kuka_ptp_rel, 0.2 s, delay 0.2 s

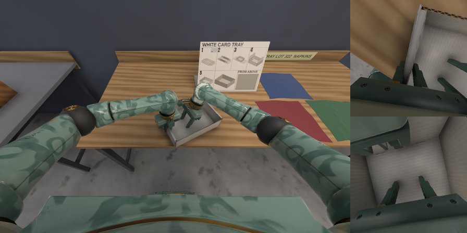R joints 59 17 -66 69 102 -96 -45, 497 -57 18, -16 32 -94, 89 45 0, 53. L joints 67 15 -85 86 96 -106 132, 445 39 31, -2 3 -100, 45 -89 -3, 22. Torso joints 345. Base. Head 0 54. Camera 136 0 571, 58 0 -81, 0 -100 0

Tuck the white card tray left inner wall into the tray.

L: PTP_REL {A1 -0.47, A2 1.22, A3 0.46, A4 1.51, A5 -0.75, A6 0.95, A7 -0.20}
L: GRIP(10.8)
